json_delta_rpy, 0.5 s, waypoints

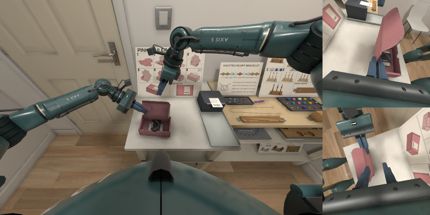R 502 4 187, 2 34 -94, 100 -10 -1, 37. L 468 80 83, -11 -80 -58, -99 13 0, 4. Base. Head 0 46. Camera 110 0 475, 70 0 -72, 0 -100 0

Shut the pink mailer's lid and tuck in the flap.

{"right": {"position": {"x": -28.0, "y": 1.9, "z": -12.4}, "rotation": {"roll": 0.5, "pitch": 0.5, "yaw": 0.3}}, "left": {"position": {"x": -0.1, "y": 0.5, "z": -2.0}, "rotation": {"roll": 0.2, "pitch": 0.0, "yaw": 0.0}, "grip": 0.00}, "base": {"forward": 0.0, "left": 0.1, "turn_left": 0.0}}
